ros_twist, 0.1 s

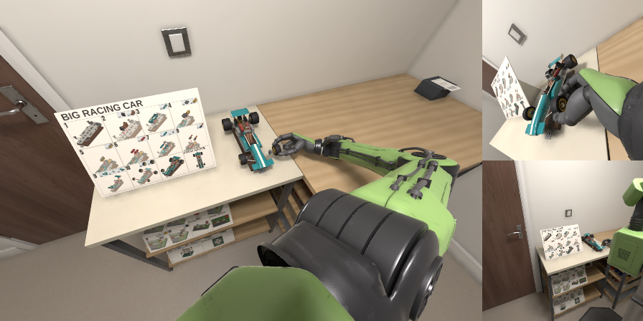R 391 -454 57, 30 92 -26, 95 -31 -3, 36, tips 15 20 124, 24 71 126, 6 72 125, -10 43 55. Base. Head -38 52. Camera 109 -46 590, 49 -38 -79, -61 -79 0

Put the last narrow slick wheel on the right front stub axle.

twist: {linear: {x: 0.007, y: 0.019, z: 0.001}, angular: {x: 0.00, y: 0.00, z: 0.00}}
gripper: {position: 0.021}
thumb: {thumb_x: 0.000, thumb_y: 0.000, thumb_z: 0.000}
index: {index_x: 0.000, index_y: 0.000, index_z: 0.000}
middle: {middle_x: 0.000, middle_y: 0.000, middle_z: 0.000}
ring: {ring_x: 0.000, ring_y: 0.000, ring_z: 0.000}
cmd_vel: {linear: {x: 0.000, y: 0.000}, angular: {z: 0.00}}
head: {pan: 0.00, tilt: 0.00}
